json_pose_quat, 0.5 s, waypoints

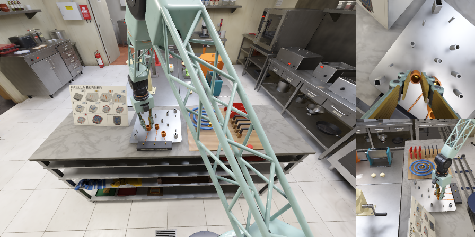R 729 402 67, 0 0 -100, 50 -86 0, 30. Camera 64 208 726, 74 -2 -67, -3 -100 0
{"arm": {"position": [0.729, 0.402, 0.067], "rotation": [0.001, 0.965, 0.260, 0.001], "gripper": 0.030}}

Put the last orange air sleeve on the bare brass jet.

{"arm": {"position": [0.729, 0.401, 0.060], "rotation": [0.002, 0.965, 0.260, 0.002], "gripper": 0.000}}
